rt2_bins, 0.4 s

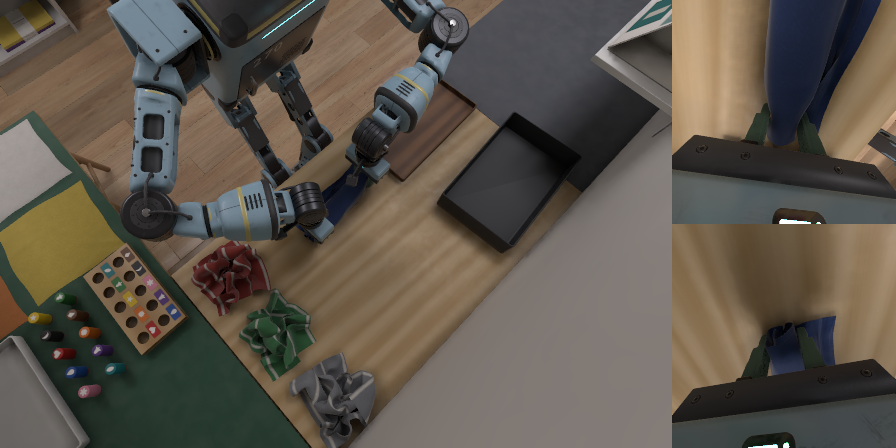R 452 -241 14, 1 0 -100, -100 -4 -1, 37. L 433 -29 15, -1 -1 -100, -100 -3 1, 35. Base. Camera 721 -421 1004, -23 23 -94, 70 71 0

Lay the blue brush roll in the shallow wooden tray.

0 128 128 128 128 128 128 184 128 128 128 128 128 128 187 128 128 128
